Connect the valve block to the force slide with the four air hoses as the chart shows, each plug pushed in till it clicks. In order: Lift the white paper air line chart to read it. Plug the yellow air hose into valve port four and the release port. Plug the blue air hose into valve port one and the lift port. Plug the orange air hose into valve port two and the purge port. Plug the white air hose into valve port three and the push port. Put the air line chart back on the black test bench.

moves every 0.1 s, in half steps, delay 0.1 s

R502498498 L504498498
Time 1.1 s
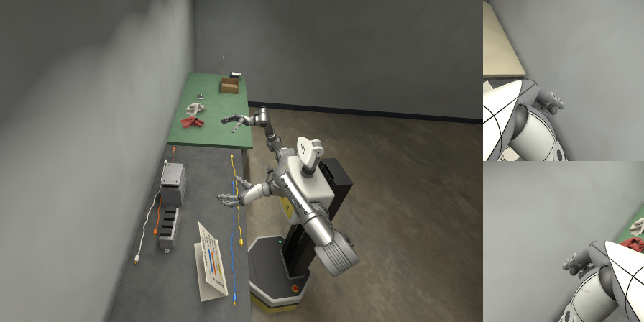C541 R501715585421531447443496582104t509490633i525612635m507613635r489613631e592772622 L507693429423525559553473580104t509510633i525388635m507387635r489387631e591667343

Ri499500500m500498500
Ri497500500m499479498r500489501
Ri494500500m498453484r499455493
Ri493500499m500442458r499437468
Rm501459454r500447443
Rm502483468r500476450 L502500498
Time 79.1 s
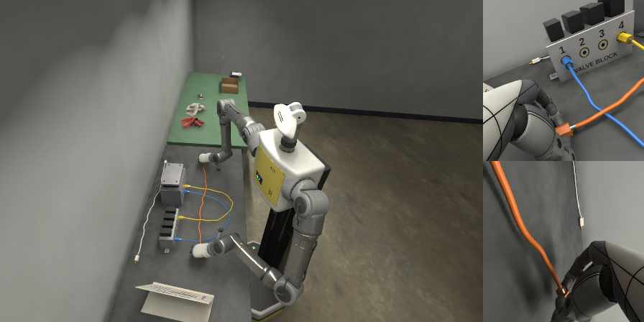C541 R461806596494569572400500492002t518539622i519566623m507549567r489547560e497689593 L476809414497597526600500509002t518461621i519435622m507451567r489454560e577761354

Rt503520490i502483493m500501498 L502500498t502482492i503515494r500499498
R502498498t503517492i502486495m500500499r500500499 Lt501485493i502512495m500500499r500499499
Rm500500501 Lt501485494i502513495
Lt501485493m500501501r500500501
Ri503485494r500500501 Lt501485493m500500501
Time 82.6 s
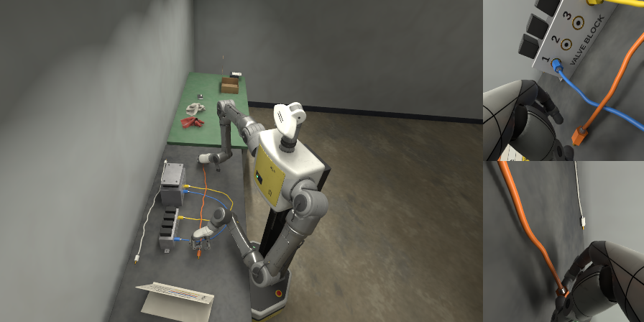C541 R461806596494570572400500491003t518539622i519567624m507549567r489547559e497689593 L476800414504586449600501509021t516475622i517423624m507453580r489457571e551762372

L502498504464500496500
L502500504470500496500
L502498502480500499500
hold
L504500498498500500500
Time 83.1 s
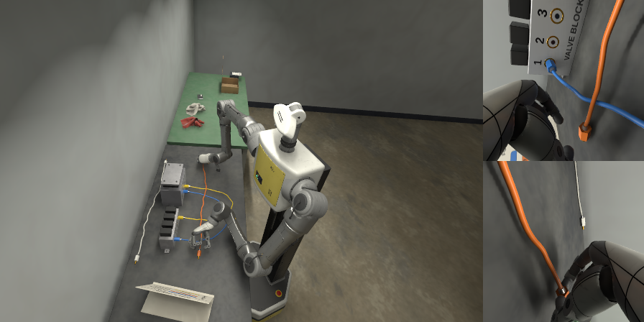C541 R461806596494570572400500491003t518539622i519567624m507549567r489547559e497689593 L476799414506570429600501508021t516475622i517423624m507453580r489457571e546761379

hold
hold
L502498500506502500500
L500498500512504501500
L500498498514504499500
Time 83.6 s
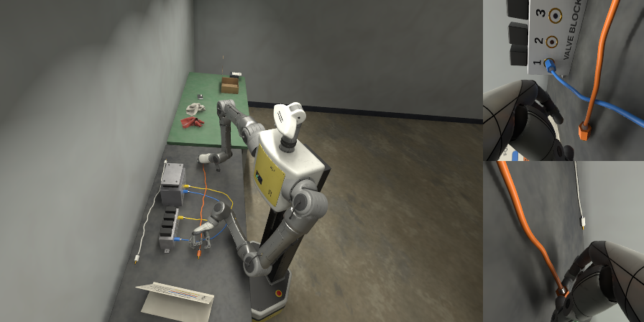C541 R461806596494570572400500491003t518539622i519567624m507549567r489547559e497689593 L476799414505571429600500508021t516475622i517423624m507453580r489457571e546761378

L500500498516506499500e505496478
L500502498518506501500
L502504498518506501500
L502506498518506501500
L502506496518506501500
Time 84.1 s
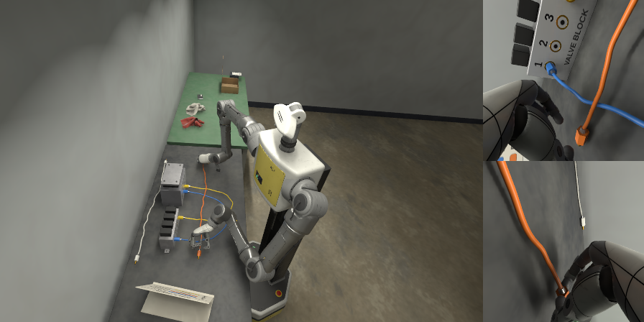C541 R461806596494570572400500491003t518539622i519567624m507549567r489547559e497689593 L476801415502581442600499502021t516475622i517423624m507453580r489457571e550761371

L502508496518506501500
L502512496518506501500
L502522498
L502530498t500499501i500502500
L502526500502500500500t500497500i500504499
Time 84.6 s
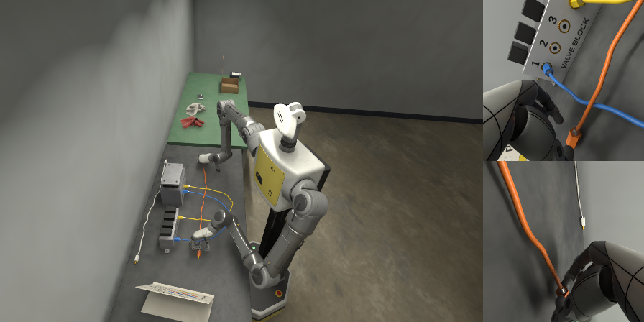C541 R461806595494570572400500491003t518539622i519567624m507549567r489547559e497689593 L475804415499588453600500498021t516475622i517423624m507453580r489457571e554761367

L502518500t501489498i502511497m500500497r500499498
Lt500498500i500502500m501500500r500499500
Lt500502501i500497501m500500501r500500501
hold
Lt500497501i500503501
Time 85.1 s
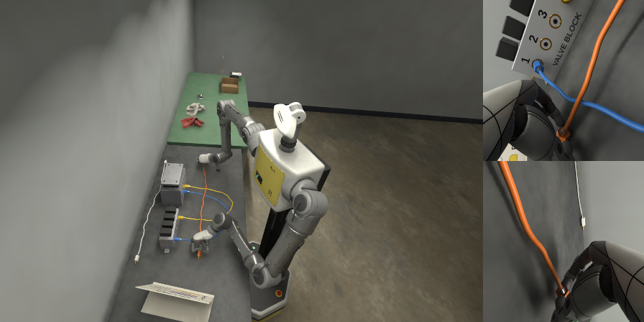C541 R461806596494570572400500491003t518539622i519567624m507549567r489547559e497689593 L475809415499589453600500498016t516472622i518426623m507453580r489456571e555761367

Lt501495500
Lt501494500i500505500
Lt501494500i501506500
Lt501494500i501506500
Rt504516492i502485492m500499501 Lt501494500i501506500
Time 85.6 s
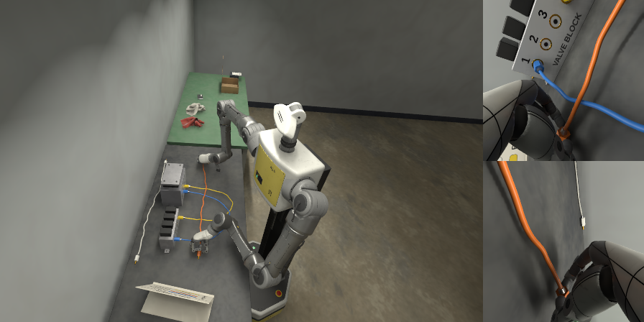C541 R461806596494570572400500491003t518539622i519567624m507549567r489547559e497689593 L475809415499589454600500498007t517465623i518432624m507453580r489457572e555761367

Lt501493497i501507496m500500499r500500499
Lt502480491i504520488m500500497r500500497
Lt504468483i506530479m500500496
Lt504467482i505530479r500500497
Ri502486494 Lt504469485i502528482m500500497r500500497
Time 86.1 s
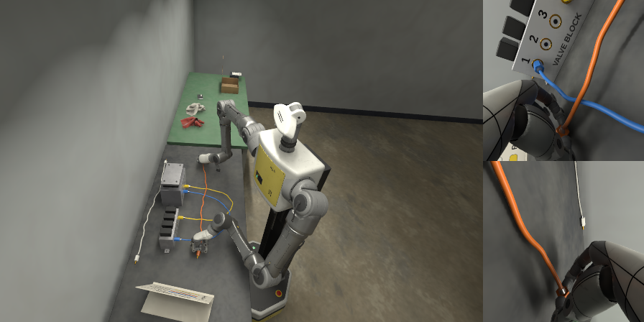C541 R461806596494570572400500491002t518539622i519566623m507548568r489547559e497689593 L475809415499589454600500498002t518462621i523435622m507453577r489457569e555761367

Lt503475489i503524486m500500497r500500497
Lt502480492i503519490m500500497r500500497
Lt501485495i502515493m500500497r500499497
Lt501485495i501514494m500500497r500499497
R504492498 L502492498t502485495m500500497r500499497e490496497
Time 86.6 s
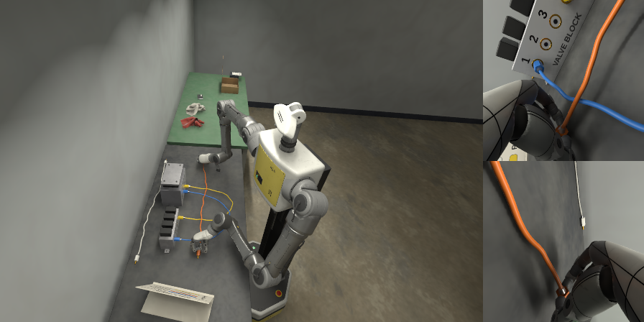C541 R461806596494570572400500491002t518539622i518566623m507548568r489547559e497689593 L475809415499589454600500498002t518462621i520435623m507453573r489456565e555761367

R504482498 L502480498t502484494m500500497r500499497
R502470496500494500500 L500464500498506500500t502484494m500499497
R501460492498486500500e494458502 L498454500496514500500t502484494r500499499
R501456484496474502500e494450502 L496448502494524500500t502484494i503515493m500498499r500499499
R500454474494464502500t504518491i503484493 L492448505490536499500t502484494
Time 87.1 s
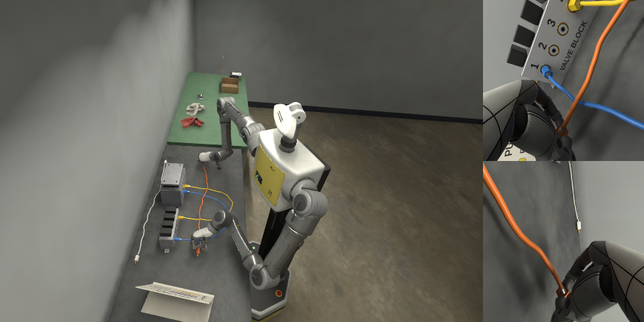C541 R460800594489570570401500484002t518539622i518566623m507548568r489547559e496680593 L474801415496588452600500490003t518462622i518435623m507452568r489454561e551759363

R500458466494458500500 L489452509490544499500t502484494
R499464460494454500500t505522490i504481491 L485460511490546497500t502483493i503516492e463458458
R497472456494452502500t505525488i504478489r500499501 L485472515488546497500t502479491i503520489e458456461
R495480452492452501500t505528485i503474485 L483480519488546499500t503476489i504523487
R493488447492452499500t506530483i501471482 L481488521490546499500t503473487i503525484
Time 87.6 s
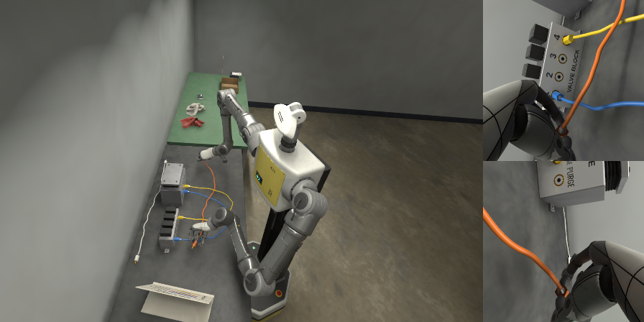C541 R458791585464573559414498450002t518539622i524566624m507548568r489547560e496671594 L470791417478583448589496455003t518462622i521435623m507451568r489454560e544751354

R492492443492452499500t506533480i504469479 L481492523490548497500t504471485i502528481
R492494437492454499500t507534480i506470480 L480496525490548497500t504468483i505530479
R492496431492454499500t507534480 L478498525490546497500t504468484e457454477
R493498427492452499500t507534480 L479500523492546497500t504468484e455450481
R493500421492452499500 L478500525492548497500t504469485e453448483
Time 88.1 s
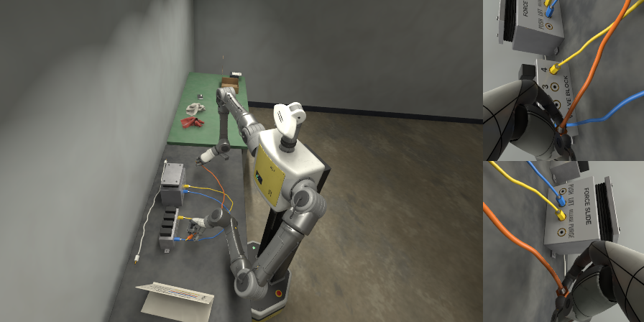C541 R455789568444576534443494418002t518539622i518566623m507548568r489546560e495668593 L463789424457578454562488422002t518461620i519435623m507451568r489454560e534740348

R491500417492452499500 L478498527490548497500t503475487i505522485e451446489
R492498413492452499500 L480498527490548497500t503475487e450444495
R495498418494456500500 L482498527492542499500t498507504i498494505m500502513r500503511e454448499
R497498448496474500500 L491500515496524500500t499504504i499498505
Lt500501503i500499504m500501510
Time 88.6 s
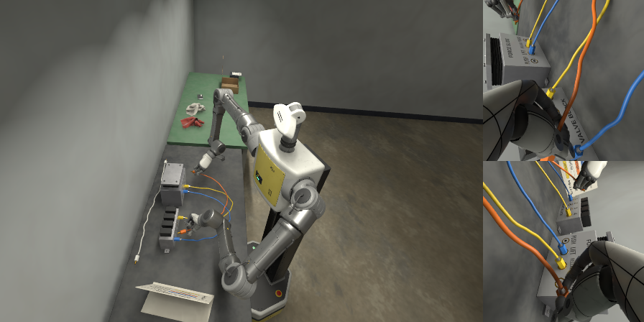C541 R453789543435576501485489402002t518539622i518566623m507548568r489546560e491670591 L456789433441574469522478405000t519455621i520442622m507453575r489456566e520725345

Rt507533480i507470481 Lt500497501i500503501r500500503
R504496498500500500500t506529484i505474486m500501499r500501499 L504498498500500500500t501495500i501505499
Rt505524488i504479490m500501498r500501498 Lt501494500i500506499
Rt505519491i503484493 L502498500i501506498
Rt505517492i502486494 Lt501495498i501505498
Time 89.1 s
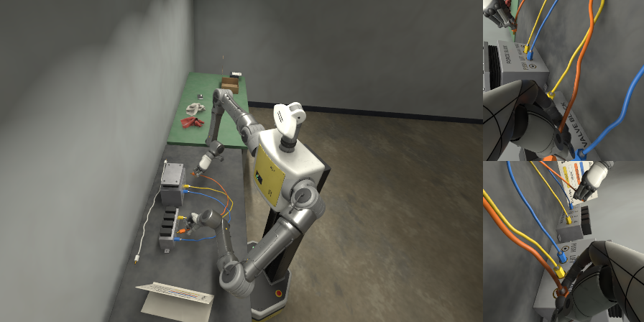C541 R453789542436577500486488402002t518539622i519566623m507549567r489547559e491670591 L456789433440574469520477405000t519455624i519442625m507453580r489457571e520725345

Rt505517492m500500501r500500501 Lt503480490i504519488m500500498r500499498
Rt505517492 Lt505468480i507529477m500500496r500500497
R504498500t505517492 Lt506463474i508533470r500500497
Rt505517492 Lt505465476i508533471m500500497r500500497
Rt505517492m500499501 Lt505465476m500500497r500500497
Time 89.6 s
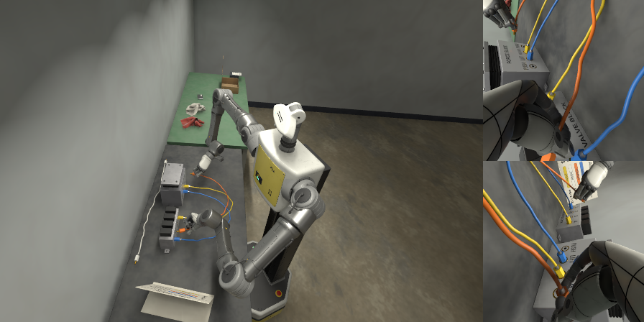C541 R452789542436577500486488402003t518539622i519566624m507549567r489547560e491670591 L456789433441574469520477405000t519452622i519443624m507453577r489457569e520725345

Rt505517492 Lt505466477m500500497r500500497
Rt505517492 Lt505466477m500500497r500499497
Rt505517492 Lt505466477m500500497r500499497
Rt505517492 Lt505466477m500500497r500499497
Rt505517492 Lt505466477m500500497r500499497
Rt505517492 Lt505466477m500500497
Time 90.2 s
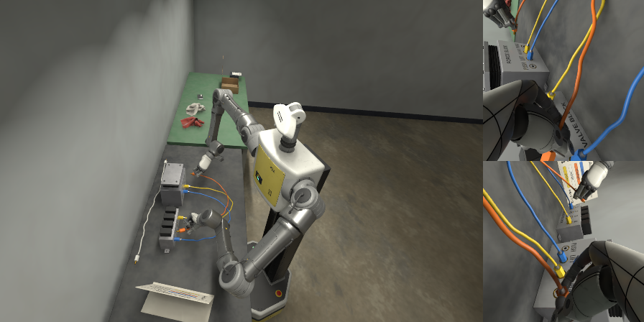C541 R452789542436577500486488402002t518539622i519566624m507548568r489547560e491670591 L456789433441574469520477405000t519451622i520442624m507453571r489455563e520725345

Rt505517492 Lt505466477m500499498r500499498
Rt505517492 Lt505466477m500499498r500499499
Rt505517492 Lt505466477m500499499
Rt505517492 Lt505466477
Rt505517492 Lt505466477
Rt505517492 Lt505466477
Rt505517492 Lt505466477
Rt505517492 Lt505466477
Rt505517492 Lt505466477
Rt505517492 Lt505466477
Rt505517492 Lt505466477
Rt505517492 Lt505466477
R504498504500504500500t505517492 L504498494500496502500t505466477
R503498512502510500500t505517492 L507498488500488504500t505466477
R507498522504520500500t505517492 L511498479502478504500t505466477
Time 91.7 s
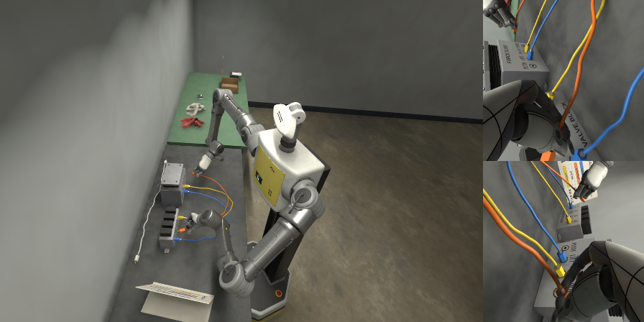C541 R452789543436577501485488402002t518539622i519566624m507548568r489547560e491670591 L456789433441574469522477405000t519451622i519442624m507452568r489454560e520725345

R508496533504528500500t505517492 L518498471502468506500t505466477
R509496541504534502500t506518491i502484493 L522498465501460508500t505466477
R509498543506538502500t506522489i503481491 L526500466501456508500t505466477
R511498543506542500500t507525487i504478488 L530500466501454510500t505466477
R511498541506542500500t507528485i504475486 L532500468499454510500t505466477e535546524
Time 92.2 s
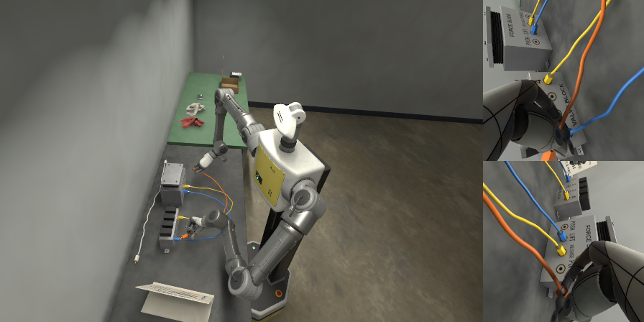C541 R454789554440576523456492411002t518539622i522566624m507548568r489547560e494670592 L462789424451572451554482418000t519451622i519442624m507452568r489454560e533739347

R512498539506540502500t507531482i503472482 L534498468499454510500t505466477e530542528
R512498537508540503500t508534480i507470481 L534498470499454510500t505466477e530542532
R514500533508542501500 L536500472499452508500t505466477e532544536
R514502529506542500500 L536504474499454508500t505466477e529542542
R512506527506542500500 L536508476499454510500t505466477e529540542
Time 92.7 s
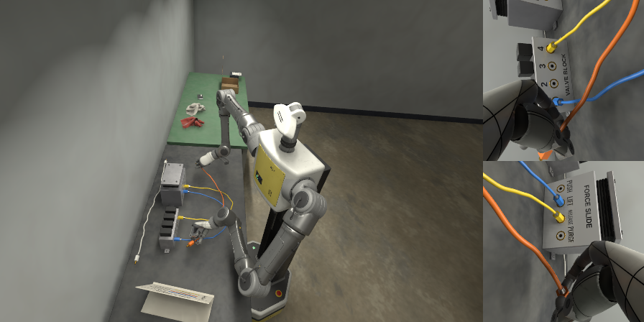C541 R457789565452575546428496430002t518539622i518566623m507548568r489547560e495672593 L470789416468570436582487444000t519451622i519442624m507452568r489454560e540748353

R510510527508540501500 L533512478499454510500t505466477e527538546
R511518523508542501500 L531520480499452508500t505466477e527536550
R511524521506542500500 L527530482499452508500t505466477e525532552
R507532516506540500500 L525540484499454508500t505466477e525530552
R505538514506538500500 L521546485499458508500t505466477e523528550
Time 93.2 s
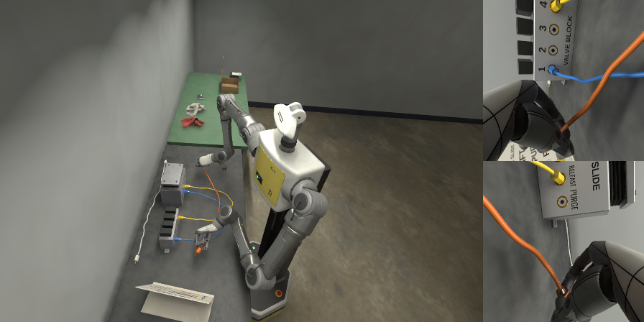C541 R460794574476572565406500466002t518539622i518566623m507548568r489547560e496684593 L480795409495569428599495488000t519451622i519442624m507452568r489454560e550759367

R505542510506532500500 L517548489499466508500t505466477e517522543
R504540504506522502500 L510548493500474506500t505466477
R502534500504514502500 L506542494500484504500t505466477
R502526498 L504532498t505466477
R502516498t507531481i506472483 L504518498502500500500t505466477
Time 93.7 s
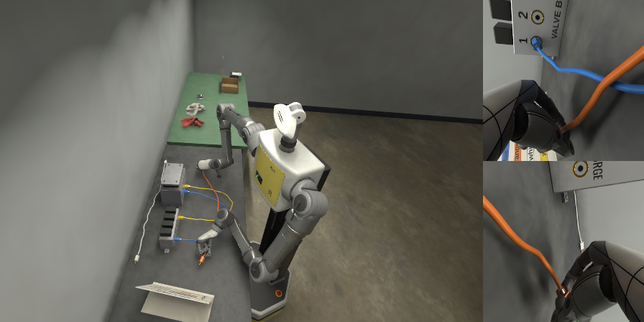C541 R461805576491569572401500487002t518539622i518566623m507548568r489547560e497697591 L483807407510569428599500513000t519451622i519442624m507452568r489454560e553763375

R502504498t507527485i505476487m500501498r500500499 L502506498t504467478i508534472
Rt506522489i504481491r500501498 Lt503473482i507529477m500500501r500500501
Rt505517492i502486494r500500499 Lt500493493i503511491m500500502r500502505
Rt505516492 Lt497517499i499488498m500501507r500500507
Rt506516493i498485493m500500501r500500501 Lt496523501i496481500m500503509r500502509
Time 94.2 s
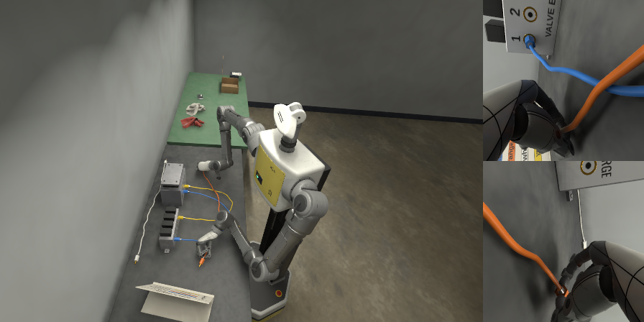C541 R461806576491569572401500487002t518539622i521566624m507549566r489547558e497698591 L483809407509570429599500513000t519453621i523443623m507452569r489455563e554763375

Rt506516492i502486494 Lm500502509r500502507
Rt506517492 Lm499500506
Rt506517492r500499501
Rt506516493m500499501 Li500499500
Rt506516493 L504490498
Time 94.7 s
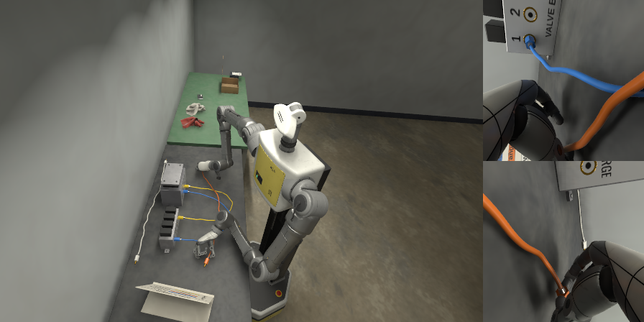C541 R461806576491569572401500487003t518539622i519566624m507549567r489547560e497698591 L483809407509570429599500513020t515475623i517424624m506454580r489457571e554763375

Rt506516492 L504476496
Rt506517492 L503462484
Rt506517492 L506452466
R502498498t506516493 L509458454t500500499e520498471
Rt506516493 L507476454e533506482
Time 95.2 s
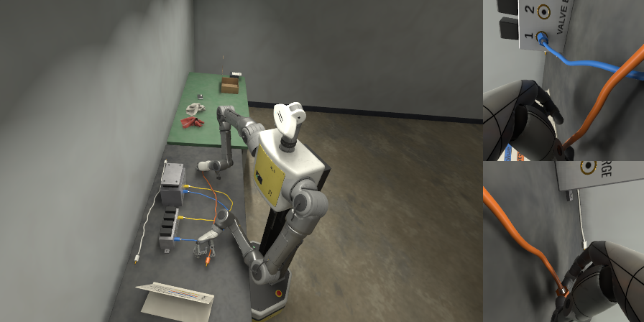C541 R461806576491569572401500487002t518539622i519566624m507548568r489546560e497698591 L484802403509570429599500513021t515475623i517423624m506453580r489457572e554762370

Rt506516493 L506492466e527506492
Rt506516493 Le512502499
Rt506517493
Rt506517493
Rt506516492 L502498498
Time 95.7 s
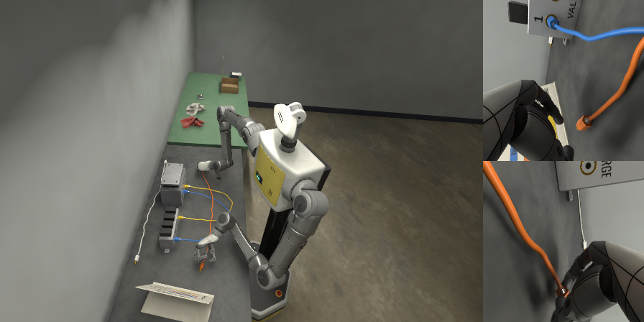C541 R461806576491569572401500487002t518539622i519566624m507548568r489546560e497698591 L485799396509570429599500513020t516475622i517423624m506453580r489457572e560763368

Rt506516492
Rt506516492
Rt506516493 L500500500500506500500
Rt506516493 L498502500500512500500
Rt506517493 L498504500500514500500
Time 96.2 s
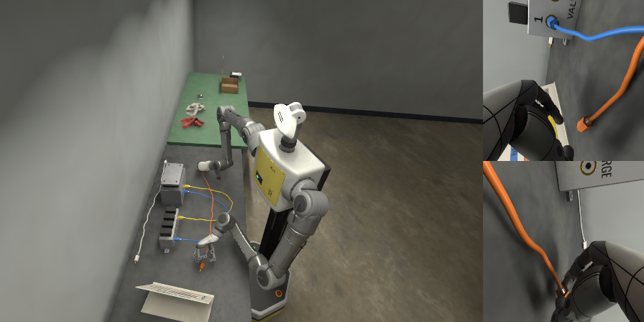C541 R461806576491569572401500487002t518539622i519566624m507548568r489546560e497698591 L484799396507570428600500510020t516475622i517423624m506453580r489457572e560762366

Rt506517493 L496506502500516500500
Rt506516493 L496506500500518500500
Rt506516492 L498506500500518502500
Rt506517492 L500508500500518502500
Rt506517493 L500508498500518500500
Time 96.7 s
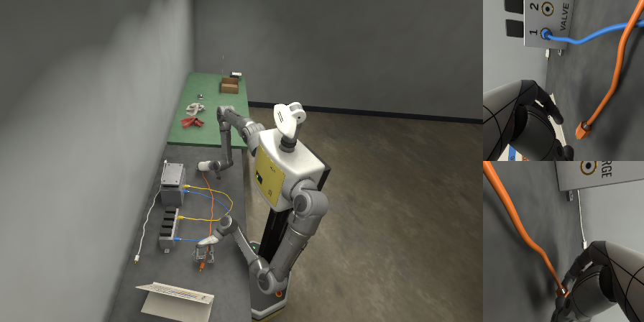C541 R461806576491569572401500487002t518539622i519566624m507548568r489546560e497698591 L482801397497569428600500496020t516475622i517423624m506453580r489457572e561761362

Rt506516493 L500508498500518500500
Rt506516493 L500510500502518500500
Rt506516493 L500512500502516500500e498488474
Rt506517493 L502514498500516500500
Rt506517493 L502522498500510500500
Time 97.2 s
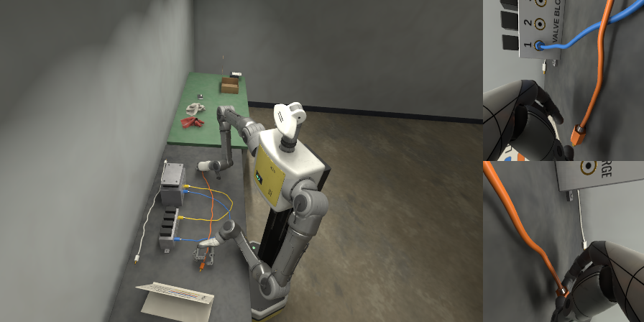C541 R461807576491569572401500487002t518539622i519566624m507548568r489546560e497698591 L481804397484569429598500478021t516475622i517423624m506453580r489457572e561758354

Rt506516493 L502528500t500499500i500502500
Rt506516492 L502526500t500497500i500503499r500500499
Rt506516492 L502518500t500491498i501509497m500500497r500499497
Rt506516493 Lt500499500i500502500m501500500r500499500
Rt506516493 Li500498501r500500501
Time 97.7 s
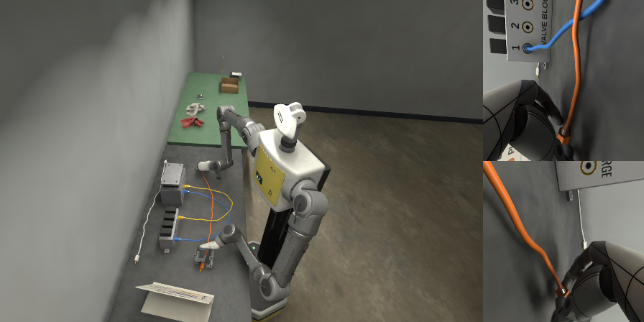C541 R461806576491569572401500487002t518539622i519566624m507548568r489546560e497698591 L481810397482569430597500475013t516470621i518428622m506453578r489456570e562758355

Rt506516493 L504500498t500501501i500499502
Rt507516493 Lt500496501i500503502m500499501
Rt507516493 Li500503501
Rt507516493 L502502496t501496500i501504500
Rt507516493 Lt501495500i501505500
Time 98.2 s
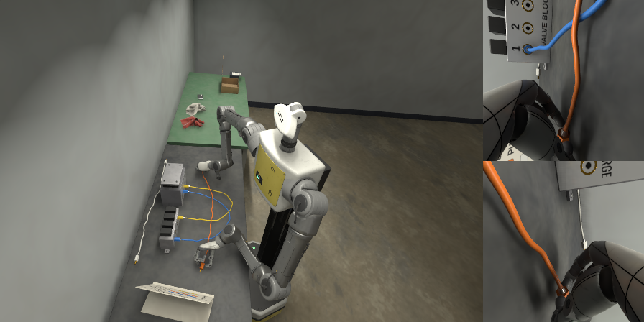C541 R461807576491569572401500487002t518539622i519566624m507548568r489546560e497698591 L481810397482569430597500475011t517468622i518429624m507453580r489457571e562758355

Rt507516493 Lt501495500
Rt507516493 Lt501495500i501505500
Rt507516493 Lt501495500i501505500
Rt507516493 Lt500499500i500501500
Rt507516493 Lt501487495i502513494m500500498r500500498
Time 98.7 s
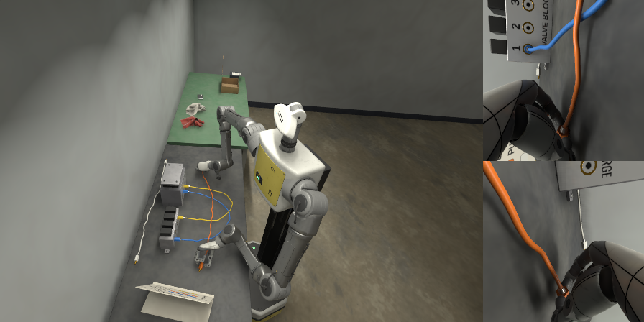C541 R461806576491569572401500487002t518539622i519566624m507548568r489546560e497698591 L481810397482569430597500475005t517463623i518432624m507453580r489457571e562758355

Rt507516493 Lt503475488i505525485m500500496r500500497
Rt507516493 Lt504466482i507532478r500500497
Rt507516493 Lt504467482i507530480m500500497r500500497
Rt507516493 Lt504467482m500500497r500500497
Rt507516493 Lt504467482m500500497r500500497
